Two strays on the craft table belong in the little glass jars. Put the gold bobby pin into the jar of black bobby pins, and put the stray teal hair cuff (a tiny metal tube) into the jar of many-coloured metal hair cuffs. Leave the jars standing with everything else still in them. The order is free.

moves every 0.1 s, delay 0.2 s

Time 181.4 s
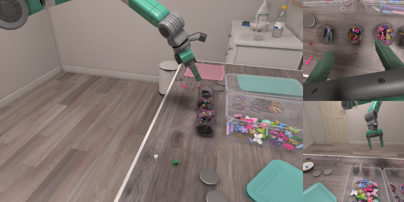C532 R544593457550586510506508401080e445506487

R500500499500500500500
R500500500
hold
hold
hold
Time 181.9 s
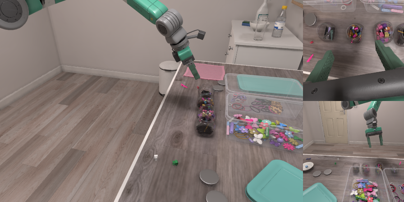C532 R543593457550586510506509401080e444505487

hold
hold
hold
hold
hold
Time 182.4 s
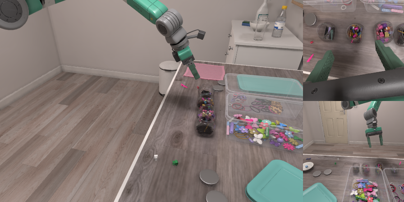C532 R543593457550586510506509401080e444505487

done
